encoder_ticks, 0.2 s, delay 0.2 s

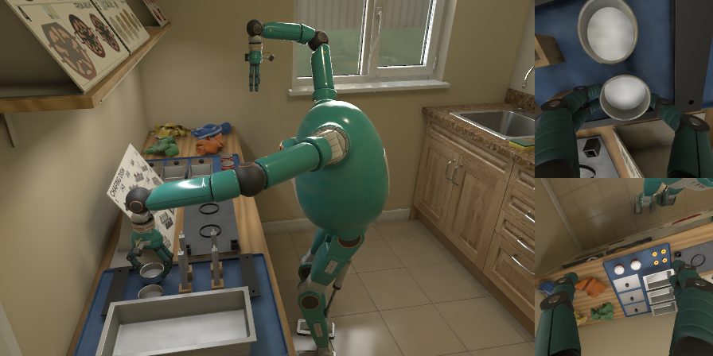R joints 12 147 23 96 -31 97 116, 326 -295 411, 0 0 -100, 0 100 0, 126, tips 0 -75 146, 12 74 147, -12 74 147. L joints 78 73 -74 48 -81 82 -8, 532 557 45, -1 0 -100, 100 0 -1, 61, tips 0 42 145, 12 -36 147, -12 -37 147. Torso joints 472. Base. Camera 94 1416 775, 10 -90 -43, -99 -10 -1
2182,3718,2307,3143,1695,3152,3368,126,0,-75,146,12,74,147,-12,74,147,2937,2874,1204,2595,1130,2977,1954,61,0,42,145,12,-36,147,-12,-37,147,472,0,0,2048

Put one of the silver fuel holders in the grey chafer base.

2182,3718,2307,3143,1695,3152,3368,126,0,-75,146,12,74,147,-12,74,147,3030,2907,1214,2600,1115,3084,1958,46,0,28,144,12,-26,145,-12,-26,145,472,0,0,2048
